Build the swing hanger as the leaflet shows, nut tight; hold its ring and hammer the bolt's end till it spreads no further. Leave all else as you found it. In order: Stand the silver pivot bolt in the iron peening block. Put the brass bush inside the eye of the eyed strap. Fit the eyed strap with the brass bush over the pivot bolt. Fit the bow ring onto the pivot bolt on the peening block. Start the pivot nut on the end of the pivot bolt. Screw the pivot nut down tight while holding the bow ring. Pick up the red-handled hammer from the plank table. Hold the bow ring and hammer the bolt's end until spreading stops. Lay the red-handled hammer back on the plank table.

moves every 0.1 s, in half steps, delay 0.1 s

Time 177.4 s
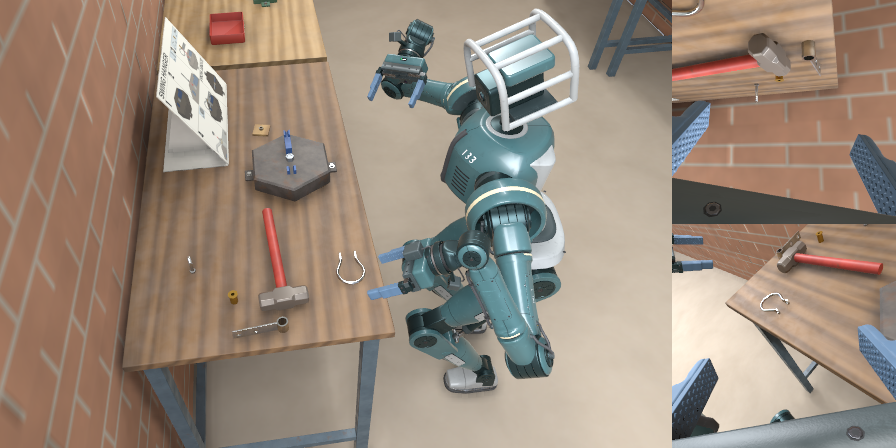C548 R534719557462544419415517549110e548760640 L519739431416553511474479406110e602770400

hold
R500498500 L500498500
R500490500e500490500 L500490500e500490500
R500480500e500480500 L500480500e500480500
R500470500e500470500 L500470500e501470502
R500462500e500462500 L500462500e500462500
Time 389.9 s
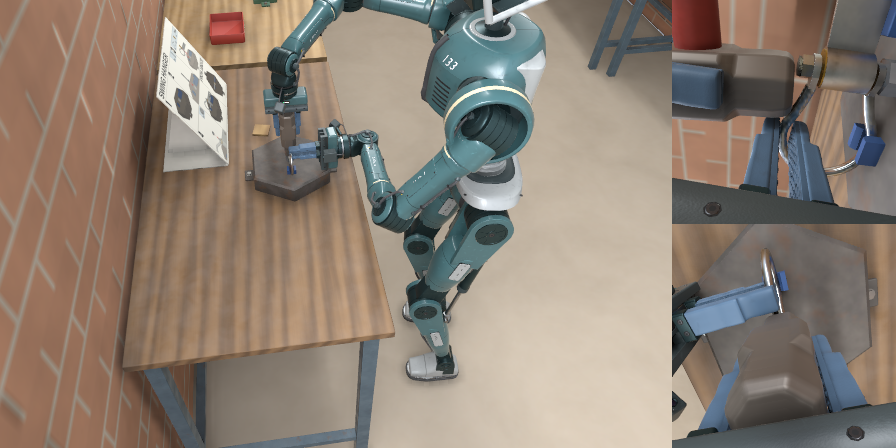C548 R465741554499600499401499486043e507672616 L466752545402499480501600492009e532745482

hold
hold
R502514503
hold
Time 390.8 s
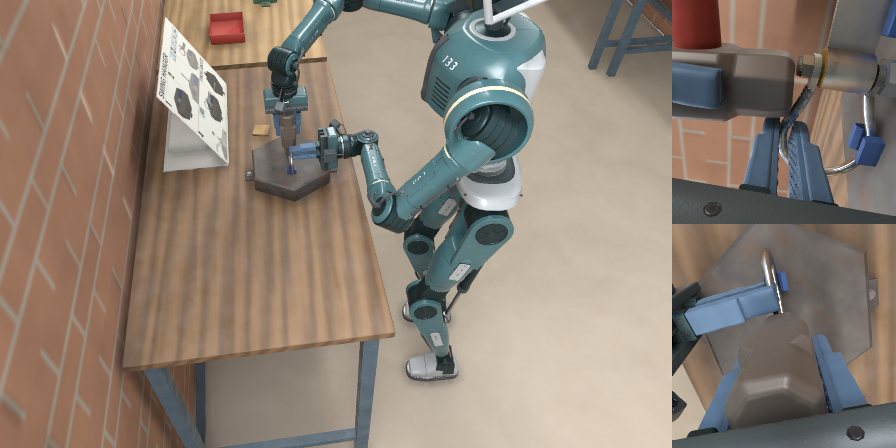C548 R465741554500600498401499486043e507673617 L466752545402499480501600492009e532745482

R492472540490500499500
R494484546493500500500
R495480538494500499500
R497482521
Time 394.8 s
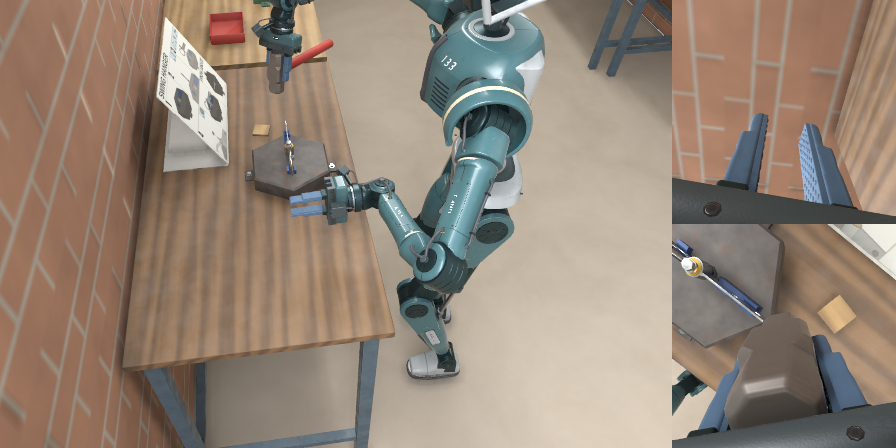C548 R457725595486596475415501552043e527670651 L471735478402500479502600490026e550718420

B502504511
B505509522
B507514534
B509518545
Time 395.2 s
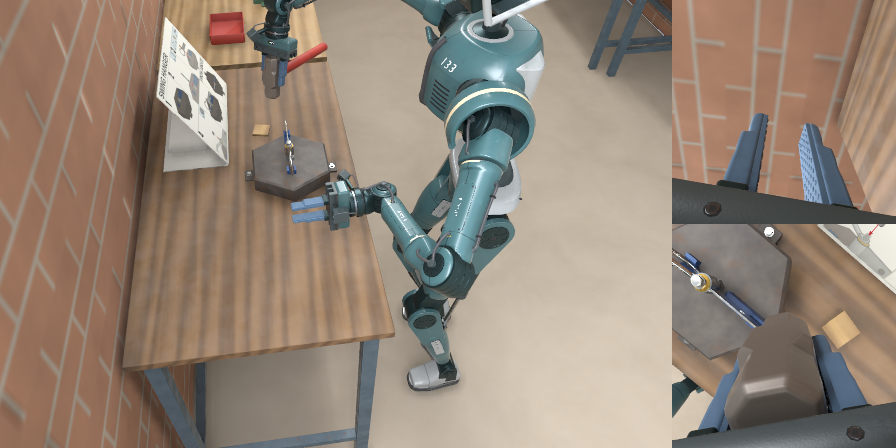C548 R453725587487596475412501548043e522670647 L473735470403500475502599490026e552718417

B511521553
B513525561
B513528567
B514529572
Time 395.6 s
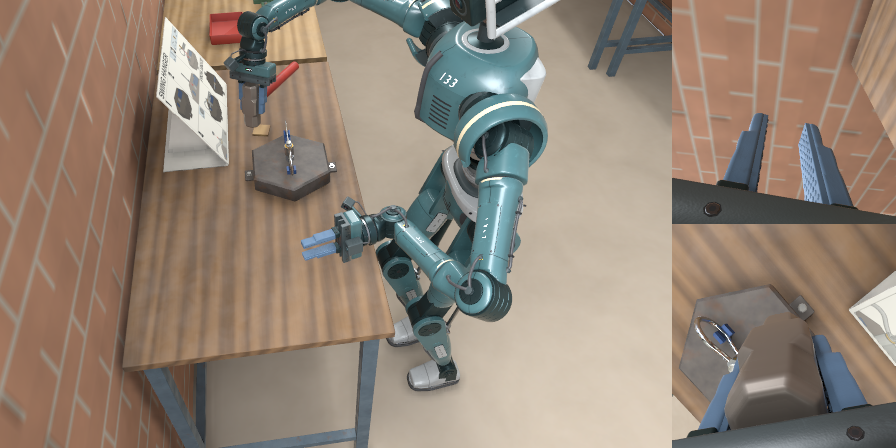C548 R441725552492596473405501532043e501670625 L482735440409500458504599491026e568718403

B514530576
B514531577
B514531575
B514530573
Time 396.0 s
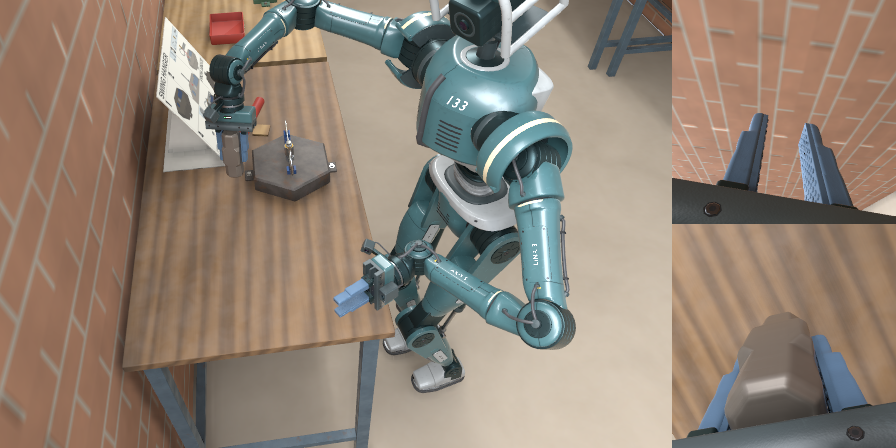C548 R436725503498596472400501509043e478670588 L501735404421500439506599492026e594718387

B514527569
B513525562
R502490503 B511522554
B509518546
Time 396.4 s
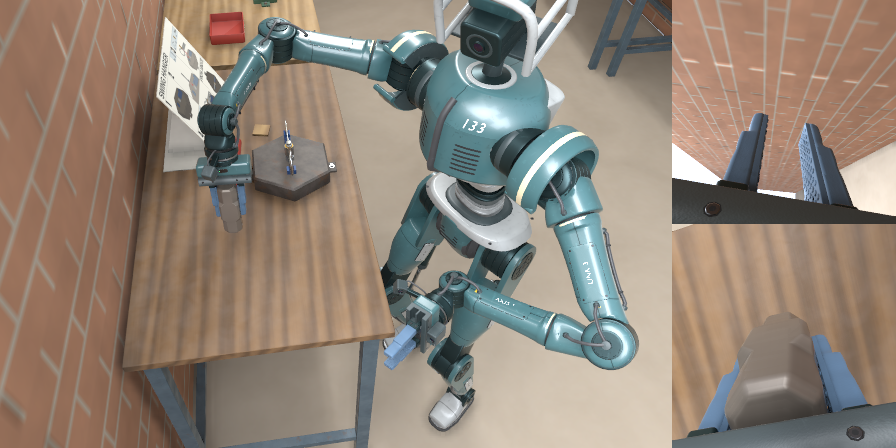C548 R441725460504596472401501489043e464670551 L525735376435500424507600493026e620718379

B507514535
L502498503 B505509524
B503505513
hold
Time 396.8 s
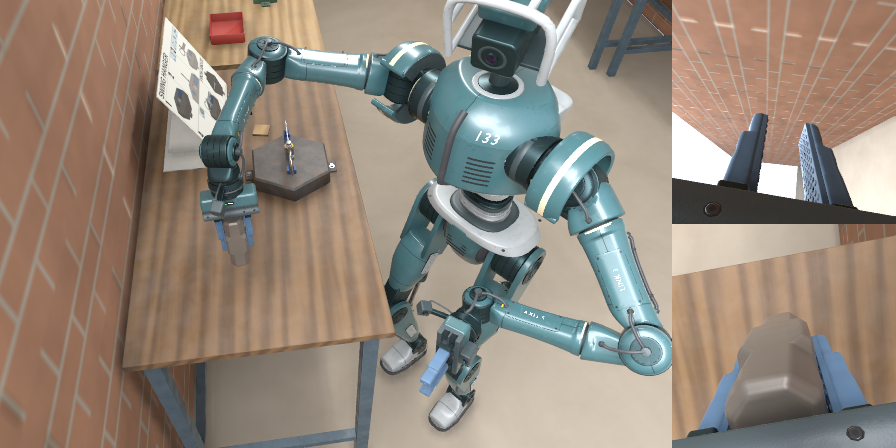C548 R447725440507596473402501479043e460670529 L539735365443500418508600494026e634718376

hold
hold
hold
hold
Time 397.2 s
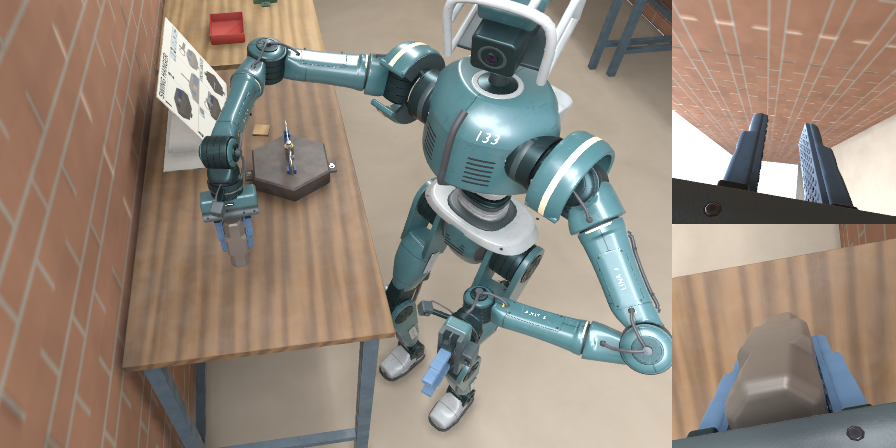C548 R447725440507596473402501479043e460670528 L539735365443500418508600494026e635718376

hold
hold
R502522503
R502558503
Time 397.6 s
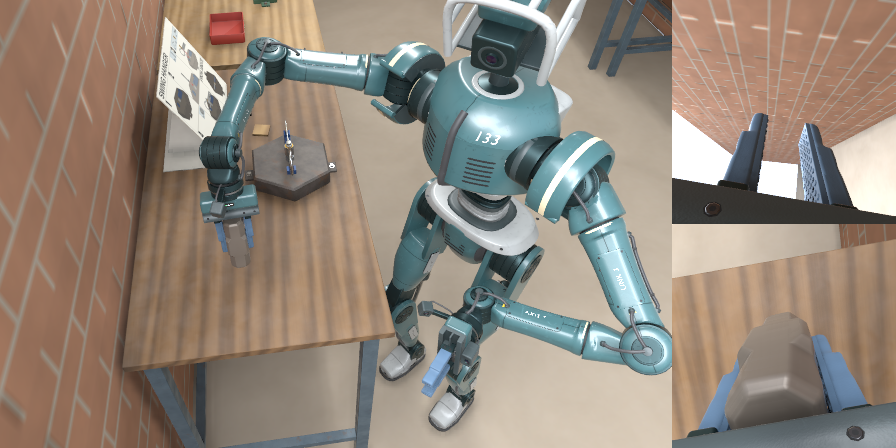C548 R447725440507596472402501479043e460670528 L539735365443500418508600494026e635718376

R503590508
R503600508
R503594508
R502578503
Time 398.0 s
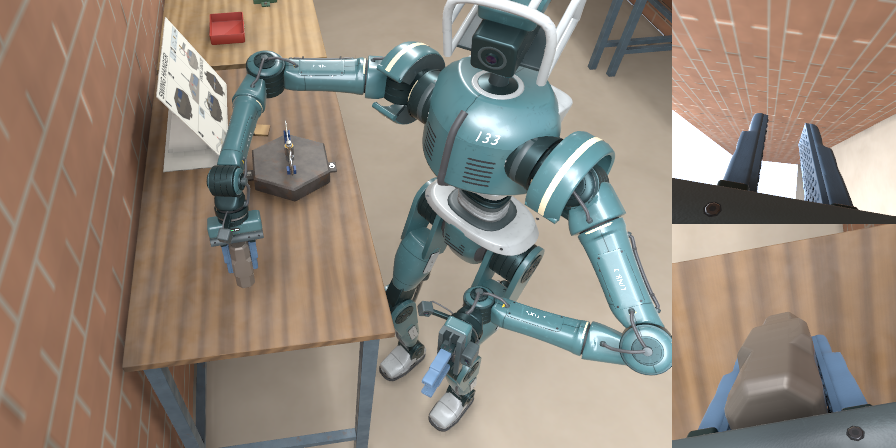C548 R447747440507596472402501479043e459678528 L539735365443500418508600494026e635718376

R502566503e501526490 Le500500500
R502560503e501522490
R502548503e501520494
R502538503e501516494
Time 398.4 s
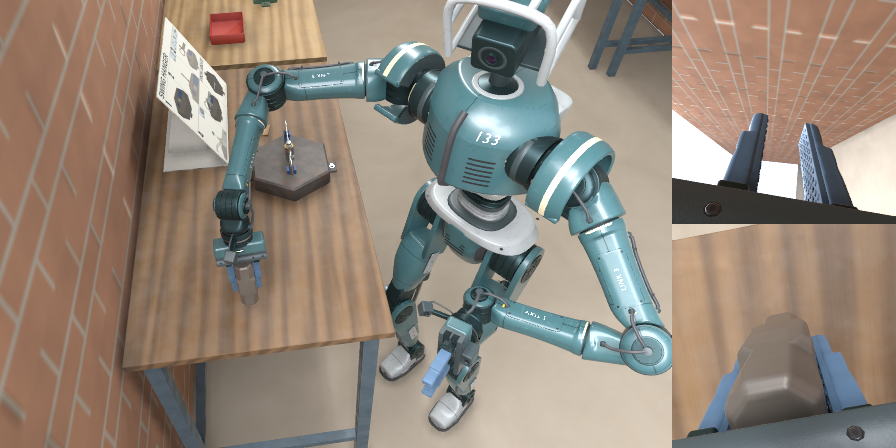C548 R447764441507596472402501479043e459686526 L539735365443500418508600494026e635718376

R503524501e501508494
R501512502
R501500502498500501500
hold
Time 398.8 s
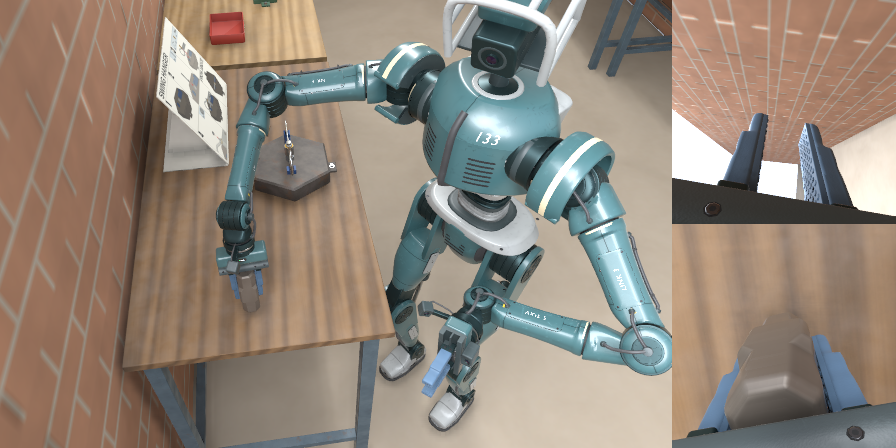C548 R447770441506596473402501479043e459689523 L539735365443500418508600494026e635718376

hold
R500500500497500499521
hold
hold
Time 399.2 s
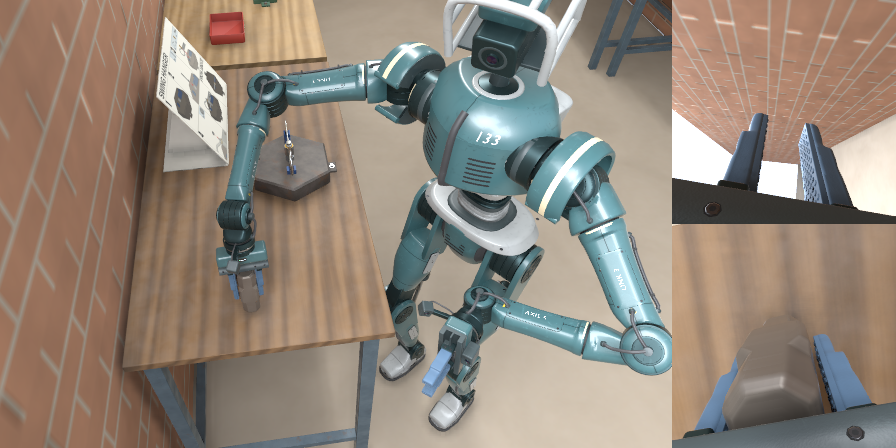C548 R447770440506596472402500479051e459689524 L539735365443499418508600494026e635718376

hold
hold
hold
R501496502
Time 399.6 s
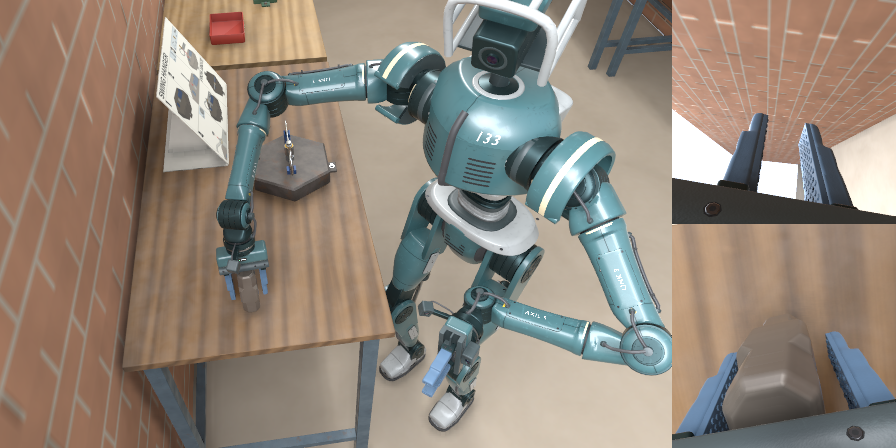C548 R447770441506596472402500479064e459689524 L539735365443500418508600494026e635718376

R498472508
R496444517
R495424522
R495418522502502499500
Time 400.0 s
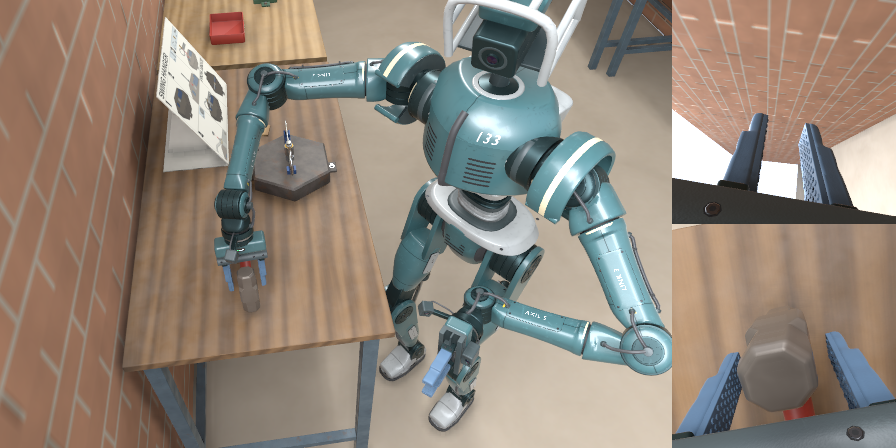C548 R446762443506596472402500479064e459687527 L539735365443500418508600494026e635718376

R497430514505514492500
R499448506507530484500
R500472500514552473500
R502490496519570462500e499492468
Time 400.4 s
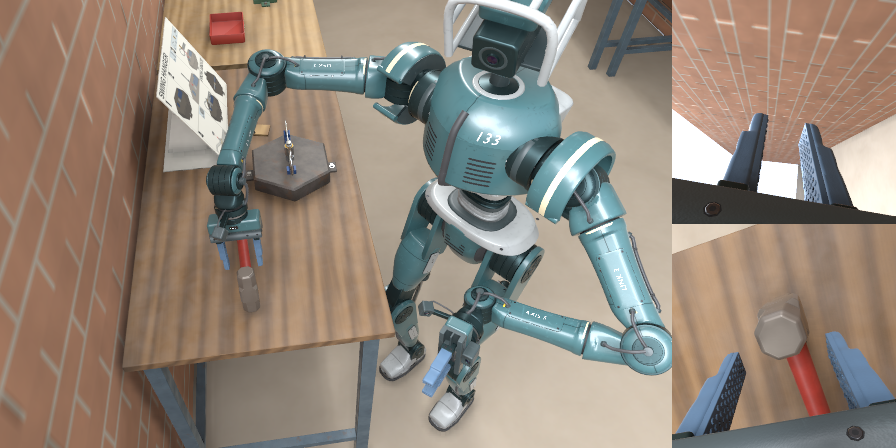C548 R446748446510596474401509496064e459680532 L539735365443499418508600494026e635718376

R505498492525576461500
R506500491529578463500
R506504491533578466500
R505502490535576466500
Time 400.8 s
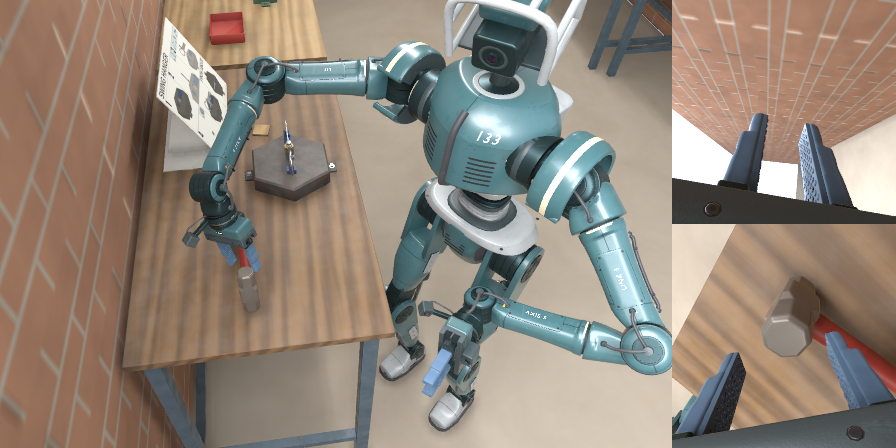C548 R447747444526595483422531554064e459680524 L539735365443500418508600494026e635718376

R505502490538572470500
R504502491538566474500
R503500493531552481500
R502500496521534489500
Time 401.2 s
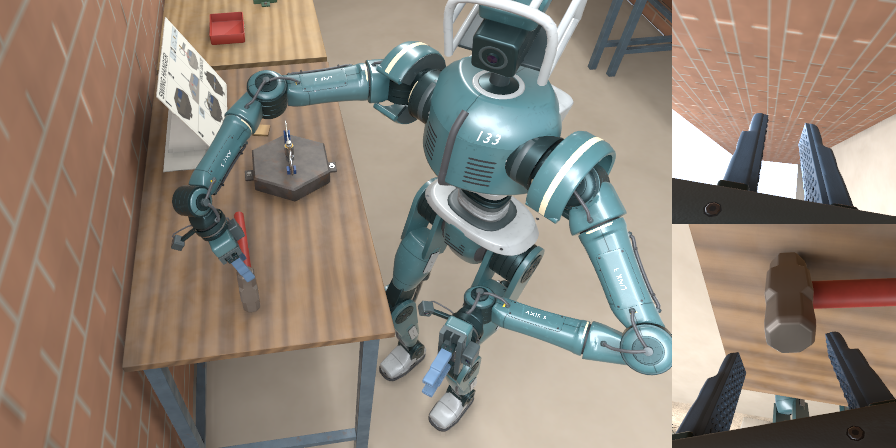C548 R448747442541591492468523592064e460681512 L539735365443500418508600494026e635718376

R502500499511518495500
hold
R500500500500500500500
hold
R500504500
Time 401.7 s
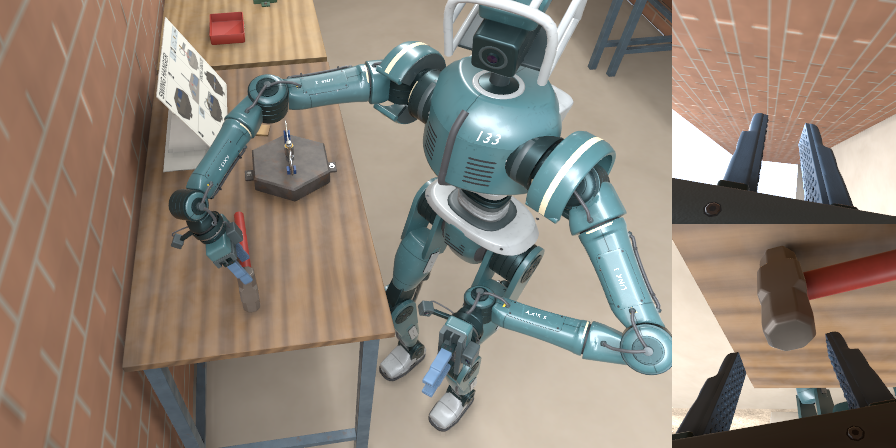C548 R448747442543590494480517596064e461682509 L539735365443500418508600494026e635718376

R500524500
R500544500
R500552500
R500546500
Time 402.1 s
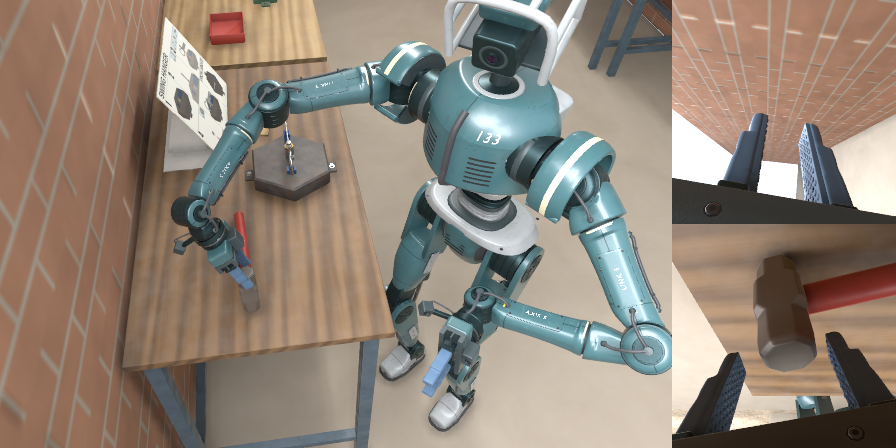C548 R448754442543590494479517596064e461685508 L539735365443500418508600494026e635718376

R500528500
R500510500
R500500500
R500498500500500500460
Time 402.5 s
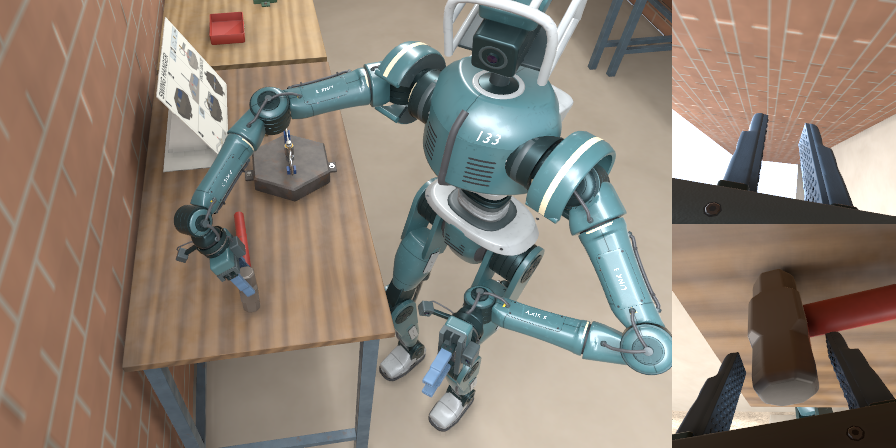C548 R448759442543590494479517596064e462688507 L539735365443500418508600494026e635718376

R500498500500500500460
R500500500500500500460
R500500500500500500460
R500500500500500500460
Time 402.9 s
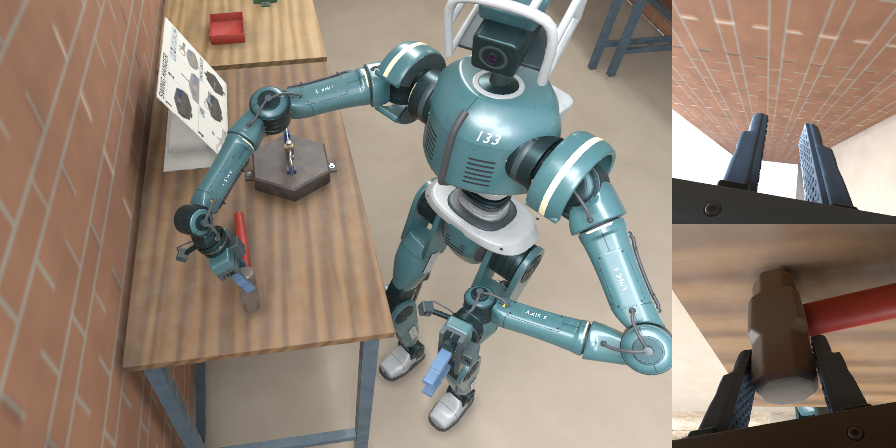C548 R448759442543590494479517596042e462688507 L539735365443499418508600494026e635718376

R500500500500500500490
R500500500500500500490
R500500500500500500490
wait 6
R499502498
hold
hold
R502504487517500504500
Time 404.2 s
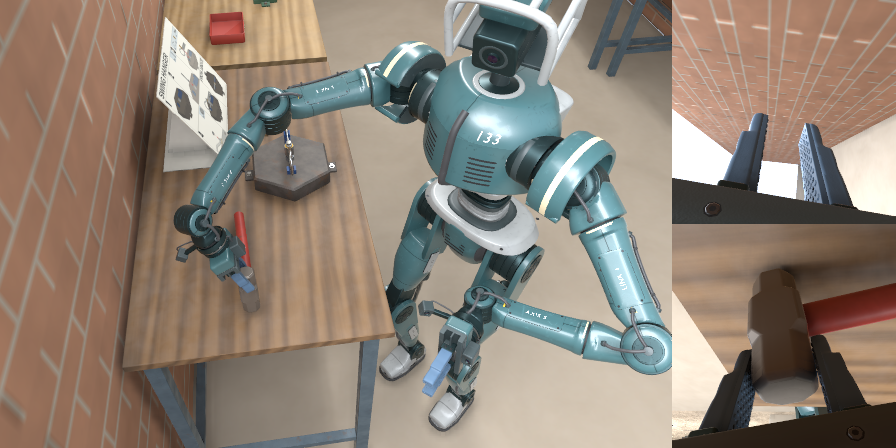C548 R448759442543590494479517596042e462688507 L539735365443499418508600494026e635718376

R504506476531500509500
R510504482522500520500
R517502497501500528500e486454527
R525500506491500531500e480446550 Le500500500
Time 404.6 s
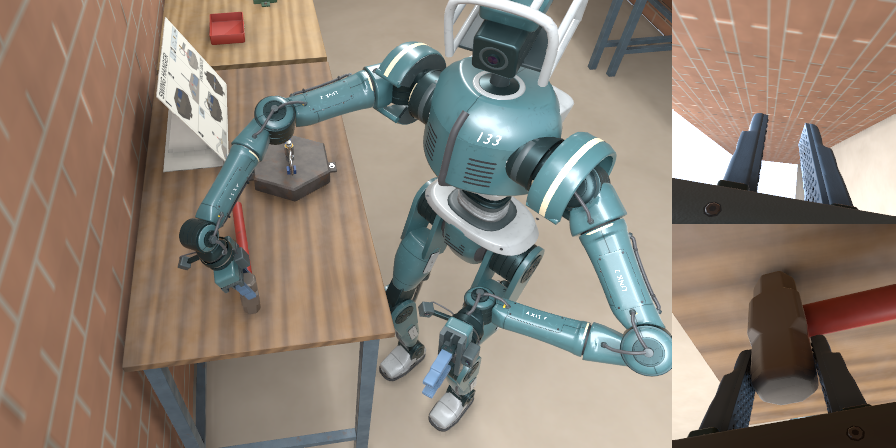C548 R450759438533594507479500598042e465687497 L539735364443500418508600494026e635718376

R531500504493500535500
R533502503494500536500
R533504503493498538500
R533508503489498540500
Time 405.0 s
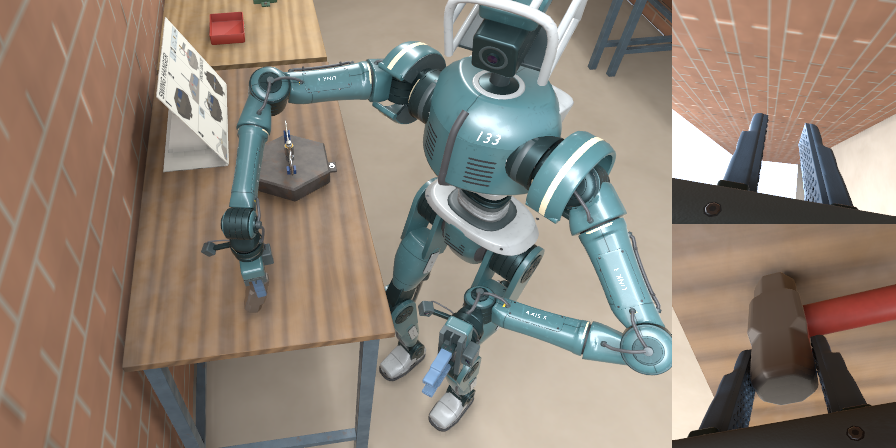C548 R456760440504600501480500598042e462675507 L539735365443499418508600494026e635718376

R533510503490498541500e500486504
R532514502491498543500e498508501
R529514501490500544500e502516485
R527516502490500544500e504528476
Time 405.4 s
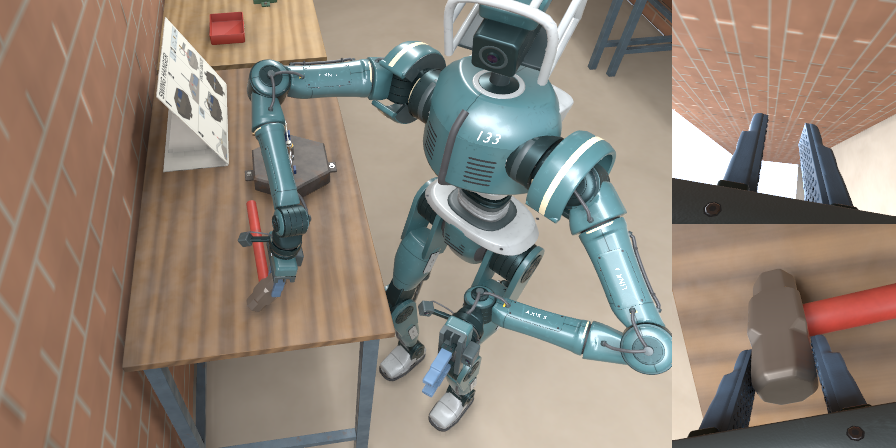C548 R462762442476597495479500598042e462672508 L539735365443499418508600494026e635718376

R524518501491500546500e507534465
R522518501489498547500
R519520500490498544500
R517522501491500543500
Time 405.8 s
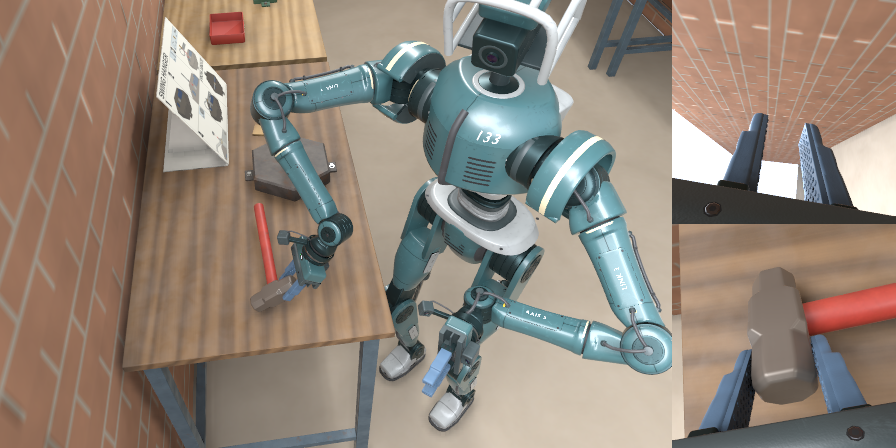C548 R468768443441580487479500598042e464679500 L539735365443500418508600494026e635717376

R515522502490500541500e526560451
R513520502491500539500e524570466
R513520502492500533500
R513520502497500521500
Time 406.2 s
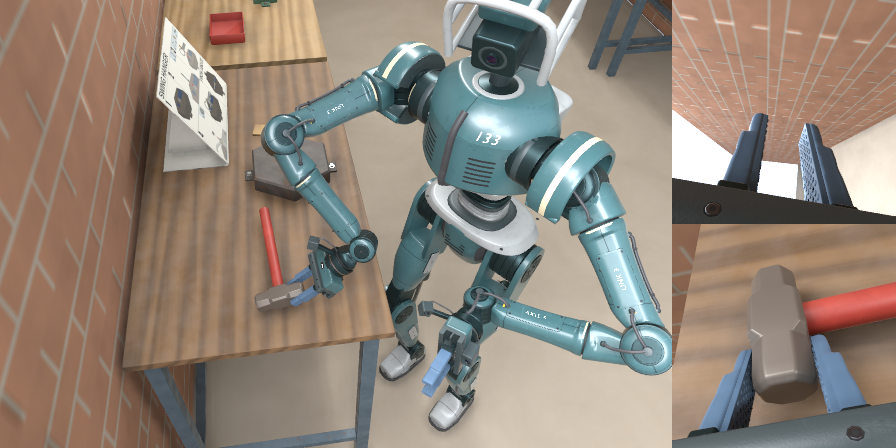C548 R471774443421558483480501598042e469692490 L539735365443500418508600494026e635718376

R510520501
R506512501
hold
hold
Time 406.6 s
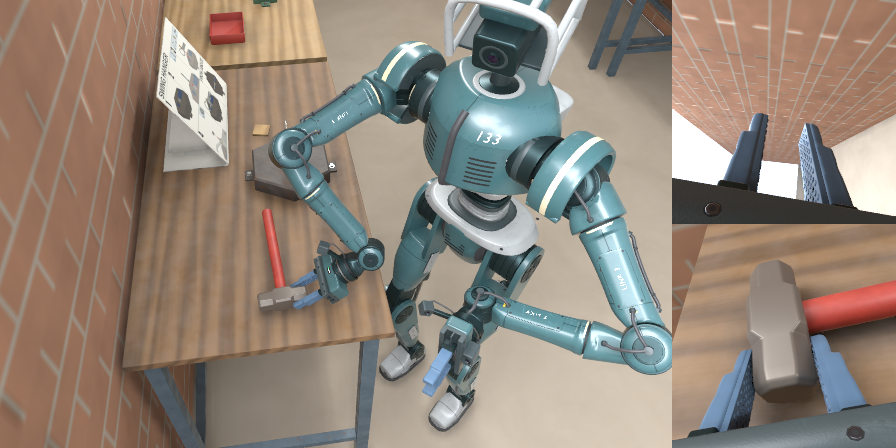C548 R472777443416552482480501598042e473698486 L539735365443499418508600494026e635718376

R504510502500498496522
hold
hold
hold
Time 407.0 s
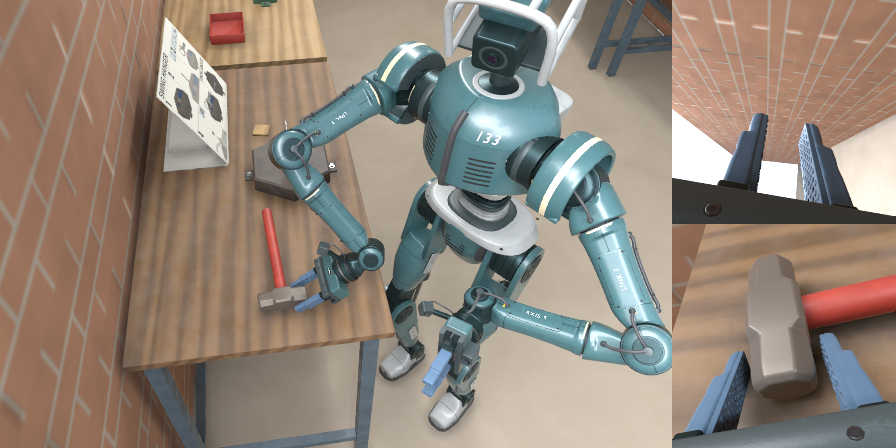C548 R472778443417553482479501598060e473699486 L539735365443500418508600494026e635718376

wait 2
R500500500
hold
R500484500
R500458500
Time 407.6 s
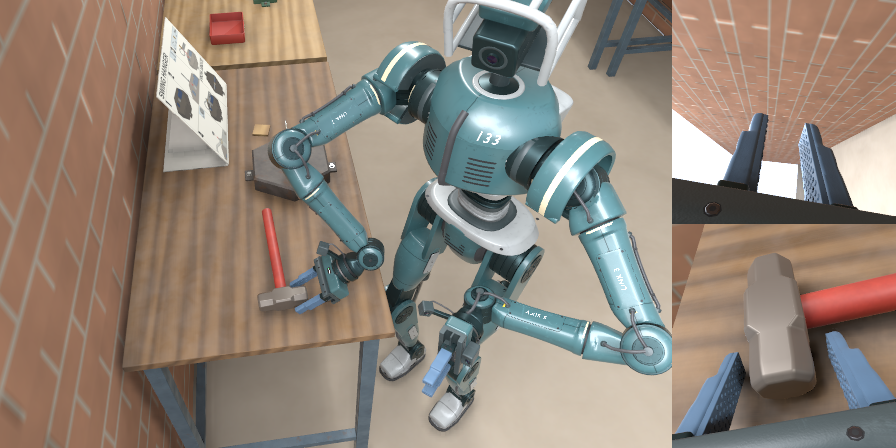C548 R472777443417553482479501598064e473699486 L539735365443500418508600494026e635718376

R502438499
R506426501e490450504
R511422503
R518416503
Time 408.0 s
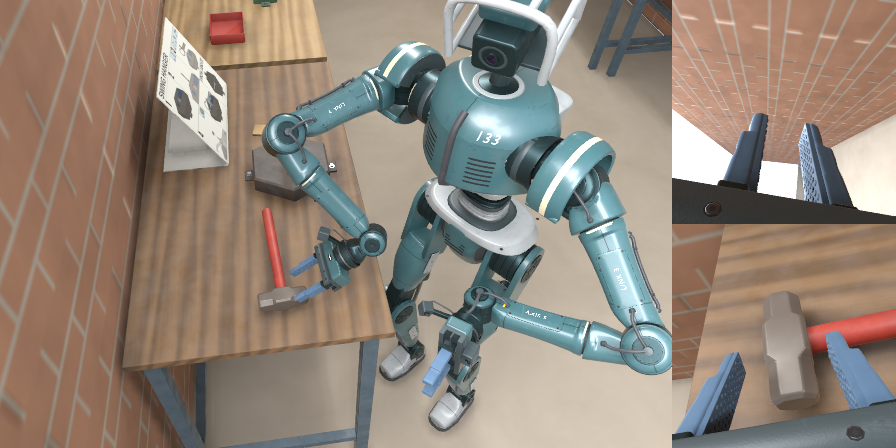C548 R473763444417553481479501598064e470690488 L539735365443499418508600494026e635718376

R518422503
R515436502
R510458501
R503482501
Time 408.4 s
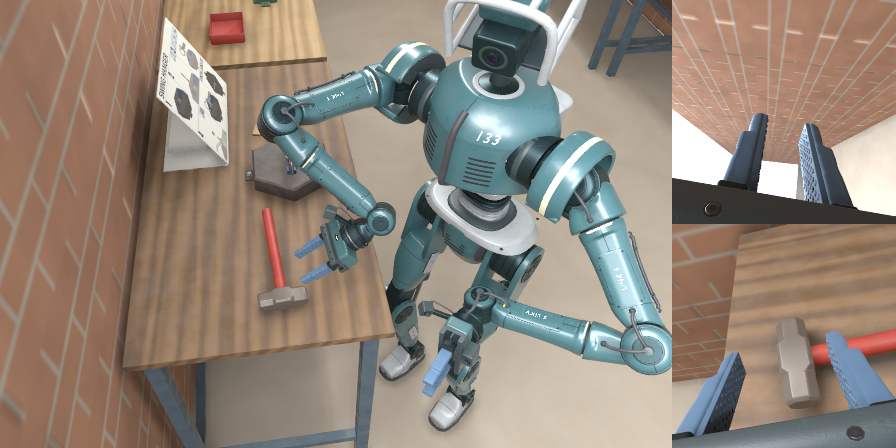C548 R477748444418554481479501598064e469681490 L539735365443499418508600494026e635718376

hold
hold
hold
hold
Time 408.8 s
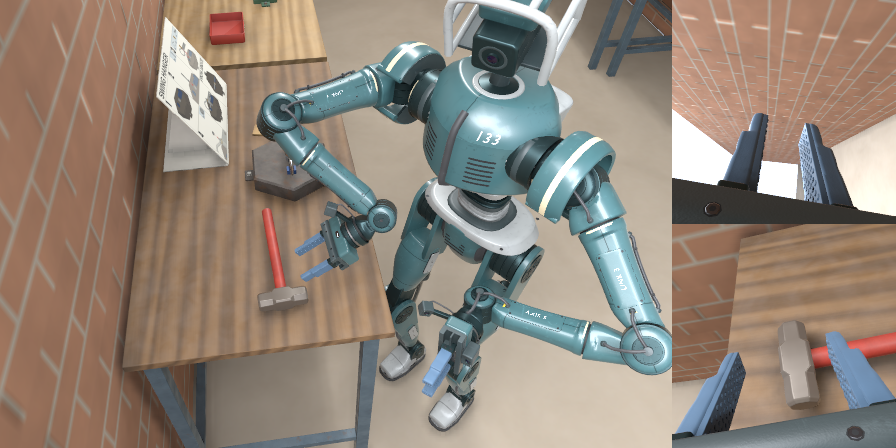C548 R477747444417553482479501598064e468680490 L539735365443500418508600494026e635718376

hold
hold
hold
hold
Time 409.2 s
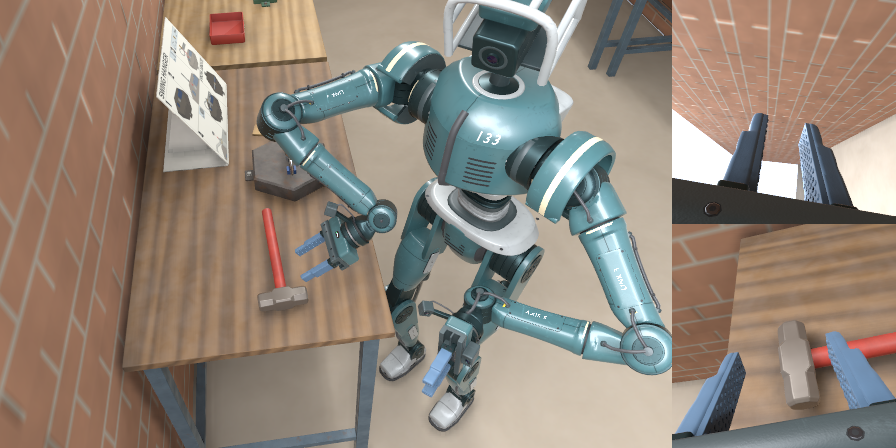C548 R477747444417553482479501598064e469680490 L539735365443500418508600494026e635718376

hold
hold
hold
hold
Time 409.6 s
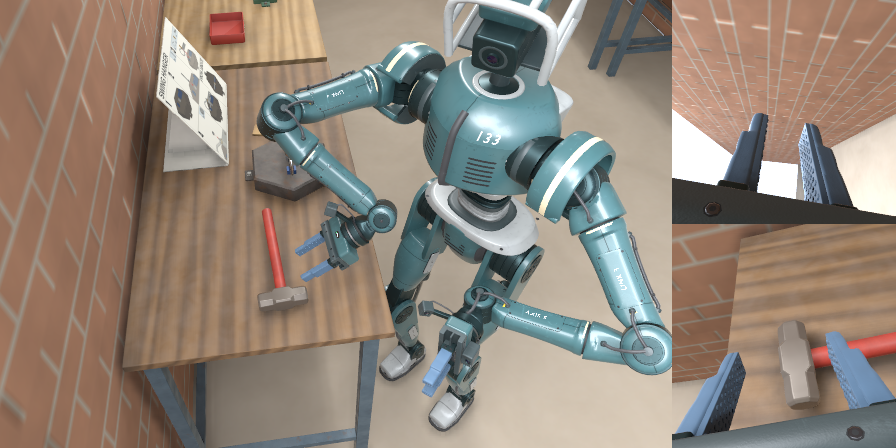C548 R477747444417553482479501598064e469680490 L539735365443500418508600494026e635718376

done
